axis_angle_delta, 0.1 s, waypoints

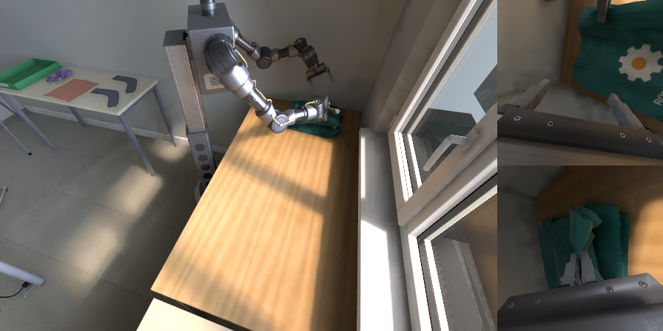R 664 -75 113, 48 36 -80, -35 -76 -55, 7. L 690 94 235, 50 -29 -81, -71 40 -58, 110. Base. Camera 36 -1121 963, 9 66 -75, 99 -17 -3

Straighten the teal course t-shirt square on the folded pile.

right position: -0.2 -0.5 -0.2; rotation: 0.96 -0.19 0.18 3.5; gripper: 0.0
left position: 0.1 -0.1 -0.1; rotation: -0.17 -0.98 0.13 0.7
base: 0.0 0.0 0.0
